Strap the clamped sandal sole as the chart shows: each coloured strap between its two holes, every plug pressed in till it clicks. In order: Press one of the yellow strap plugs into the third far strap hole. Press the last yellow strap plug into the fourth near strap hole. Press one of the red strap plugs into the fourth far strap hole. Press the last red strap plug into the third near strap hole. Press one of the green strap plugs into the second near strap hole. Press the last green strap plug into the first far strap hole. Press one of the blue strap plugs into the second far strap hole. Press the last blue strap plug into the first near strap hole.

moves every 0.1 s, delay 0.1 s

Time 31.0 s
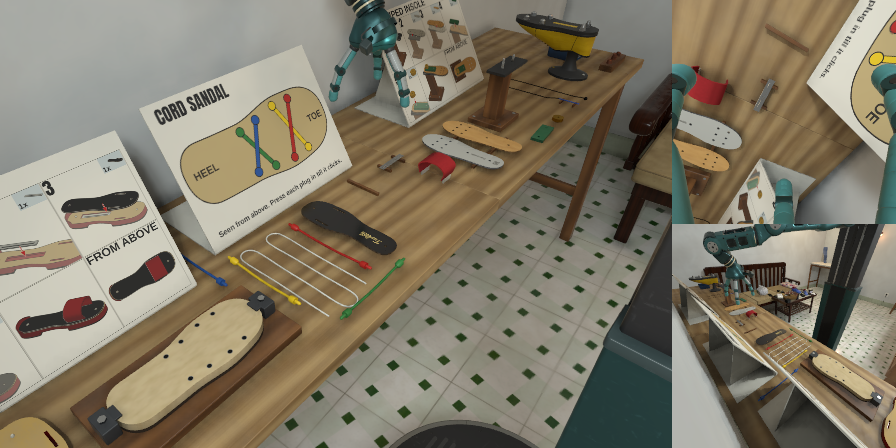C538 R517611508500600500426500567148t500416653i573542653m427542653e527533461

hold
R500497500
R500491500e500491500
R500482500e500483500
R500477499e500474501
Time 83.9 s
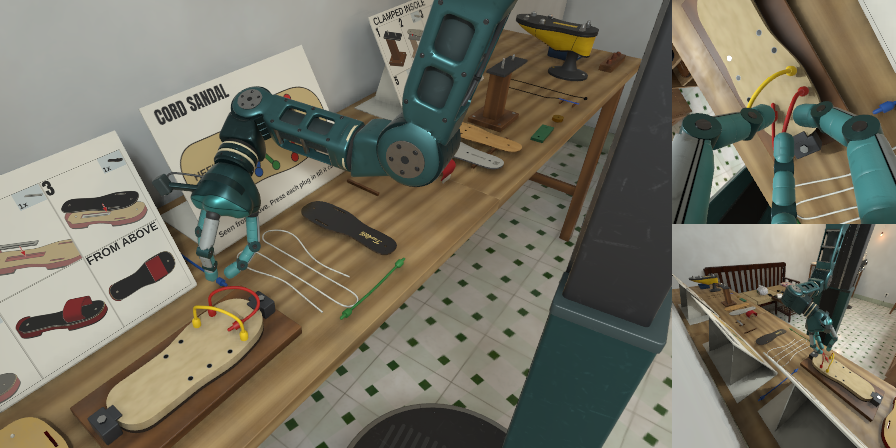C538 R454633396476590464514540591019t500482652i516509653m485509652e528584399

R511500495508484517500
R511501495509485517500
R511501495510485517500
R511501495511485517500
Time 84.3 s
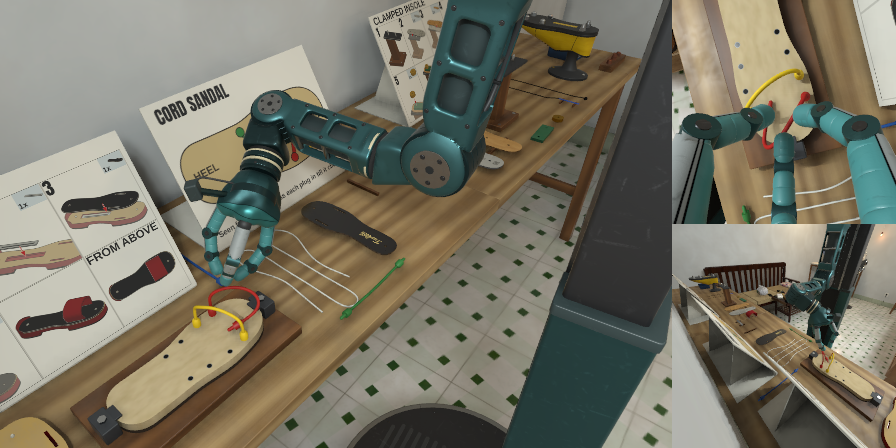C538 R457633394462587467486530594019t500482652i516509653m485509652e534585396

R511502494512485517500
R512503494512486517500
R512503494513486516500
R512504494514486516500
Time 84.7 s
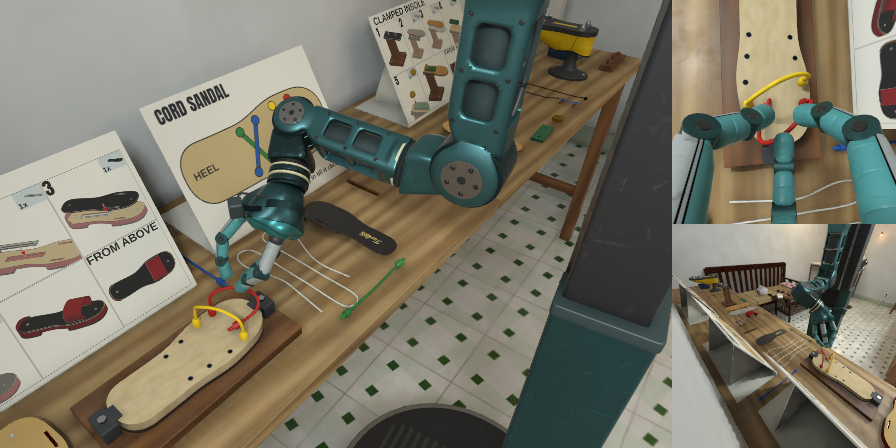C538 R462633392447580472460506592019t500482652i516509653m485509652e543585391

R512507494514487516500
R511511495514488515500
R508517497511491511500
R504522498507495507500
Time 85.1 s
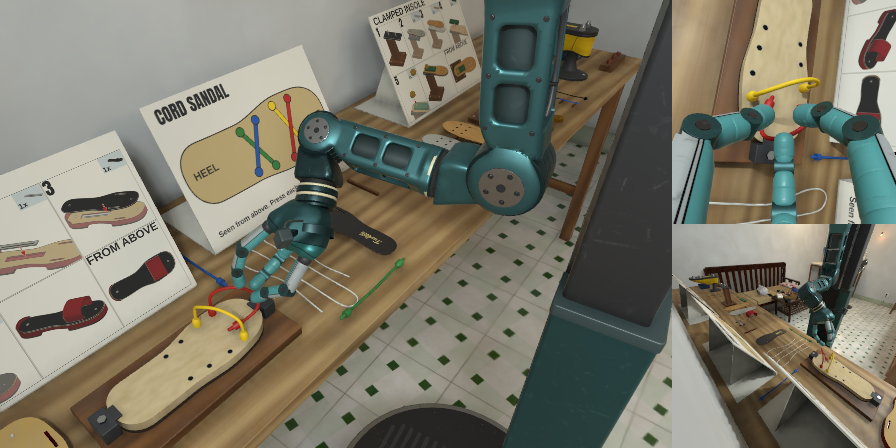C538 R467637389433570476444473578019t500482652i516509653m485509652e554584385

R501521499
R500517500
R499510501
R500503500
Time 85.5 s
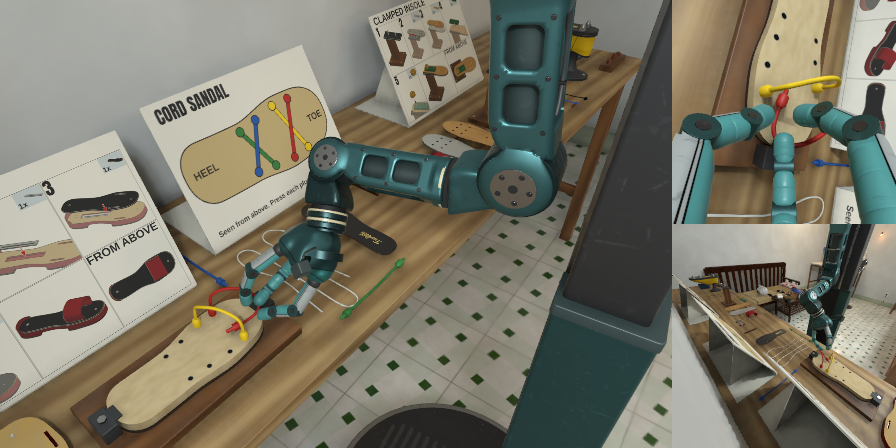C538 R468646389431568477443468576019t500482652i516509653m485509652e554584385

hold
hold
hold
hold
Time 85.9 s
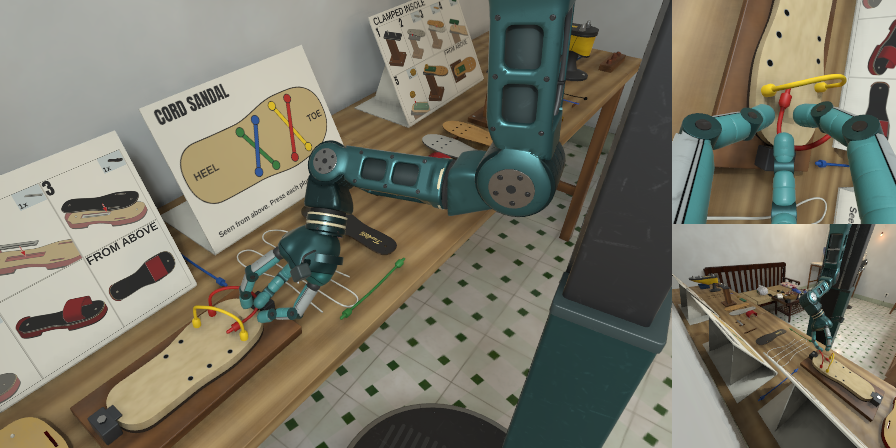C538 R468646389431568477443468576019t500482652i516509653m485509652e554584385

R499501500494506498500
R499501500487512497500
R499501500483515496500
R499501500482517495500
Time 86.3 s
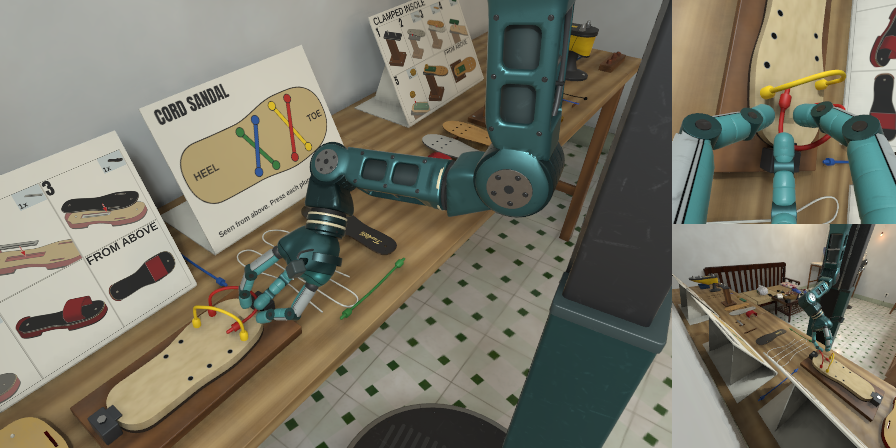C538 R468646389430568477450477583019t500482652i516509653m485509652e553584385

R499501500481518494500
R499501500480518494500
R498501500481518494500
R499501500481518495500
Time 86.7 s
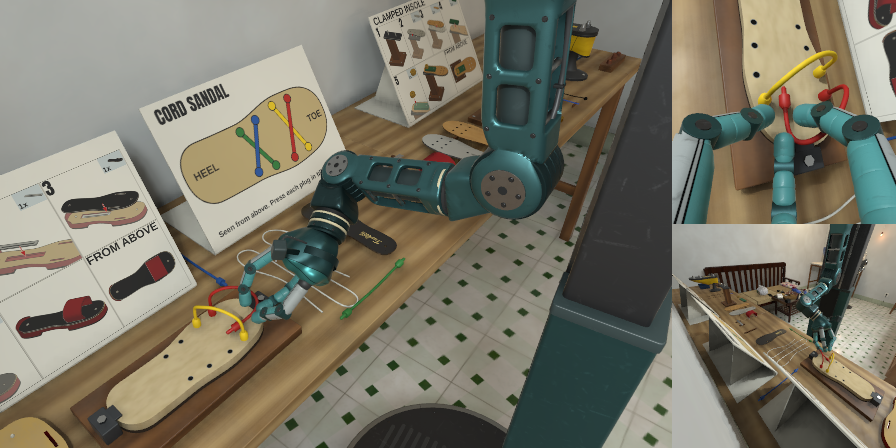C538 R467646389430567476477510597019t500482652i516509653m485509652e552584383

R500501500481518495500
R500501500481517494500
R499502499480517494500
R499501499480517495500
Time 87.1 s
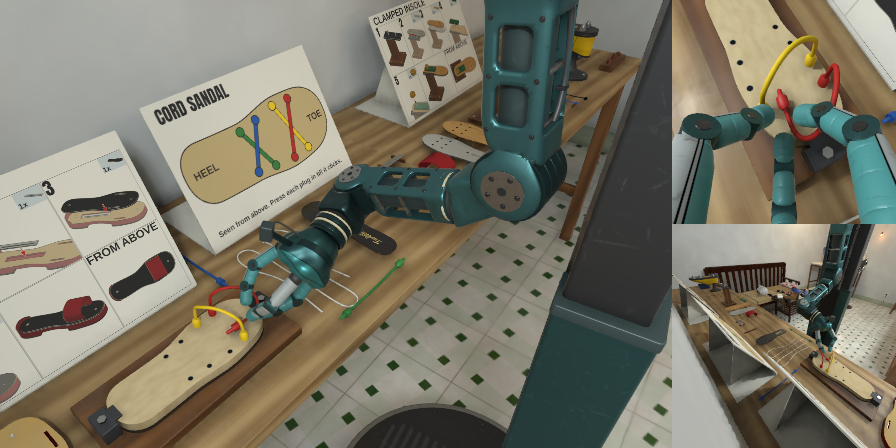C538 R467647389430567475505539592019t500482652i516509653m485509652e552584382

R499501500481517494500
R499501500481518494500
R499501499481518494500
R498502499482516495500
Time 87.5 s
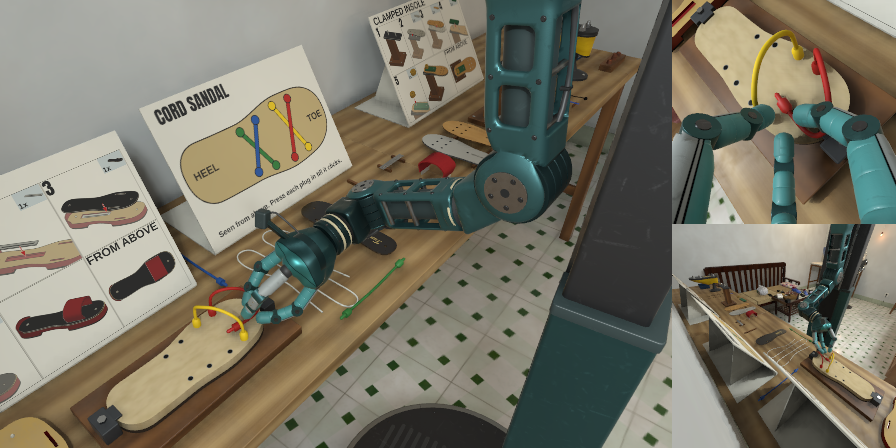C538 R466647388429566474529560574019t500482652i516509653m485509652e554583381

R495504498489510497500
R492506497496504499500t500502500i497498499m502499500
R493505498t500504500i495497499m504498500
R497503500t500504500i495497500
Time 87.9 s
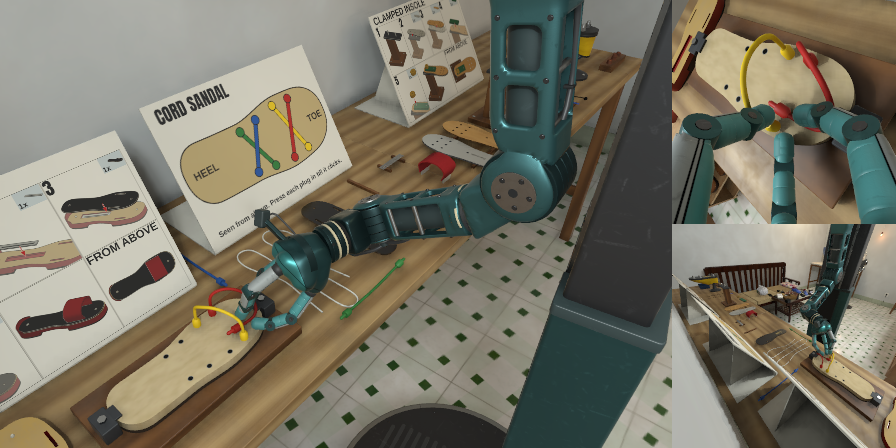C538 R464649387429565474543570557019t500482652i515509653m485509652e555583382

R500503500t500504500i496498500m504498500
R501503500t500504500i496498500m504497500
Rt500504500i495497500m504498500
Rt500504500m505497500
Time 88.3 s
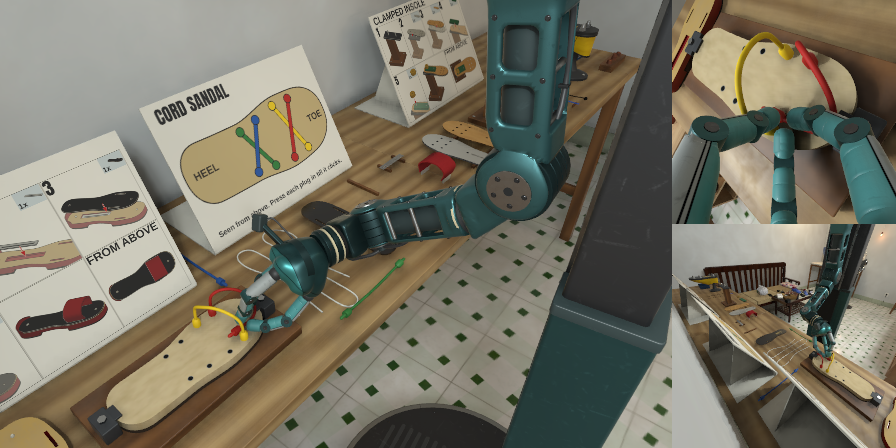C538 R463651387428565474543570557006t500488652i509505652m490506653e554584383

Rt500504500i495497500m505497500
Rt500505500i495497500m505497500
Rt500505500i494497499m506497499
Rt500506500i494496499m507496499
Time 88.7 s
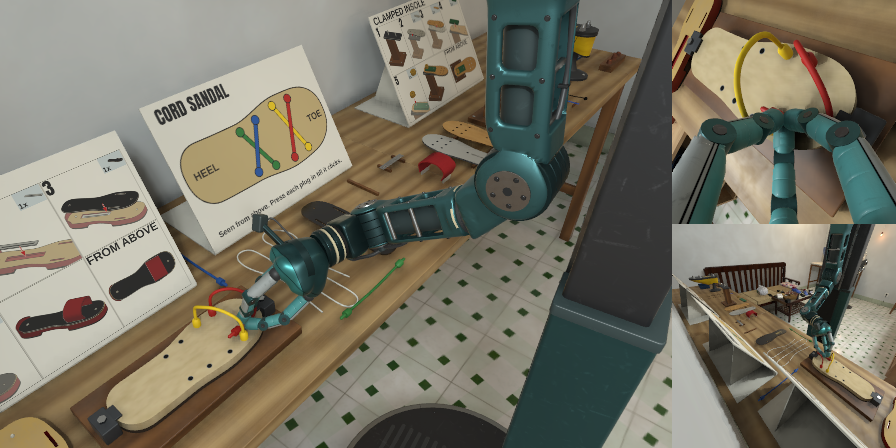C538 R463651387428565474543570557000t500491653i507504654m493504654e554584383

Rt500507499i494496498m507496498
Rt500506497i492495496m507496496
Rt500511494i486492492m513492492
Rt500515492i481489488m518489488
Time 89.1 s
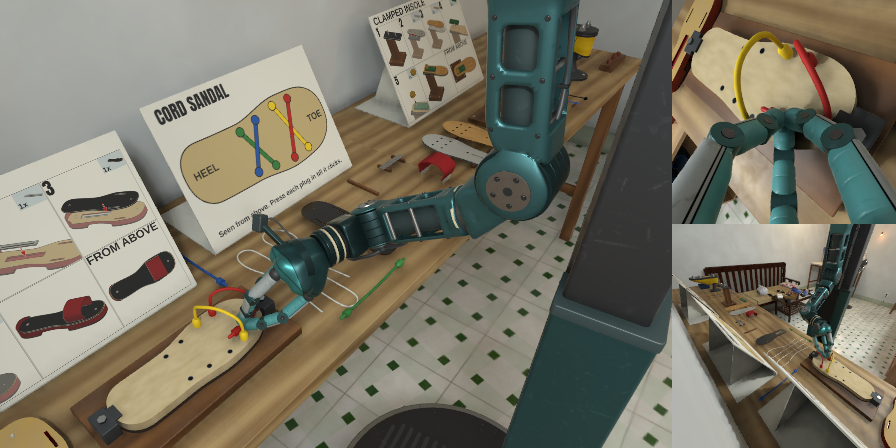C538 R463651387428565474543570557000t500493655i507504656m493504656e554584383

Rt500516491i479488486m520488487
R499496500500499499500
R497489499501497497500
R495483499503494493500
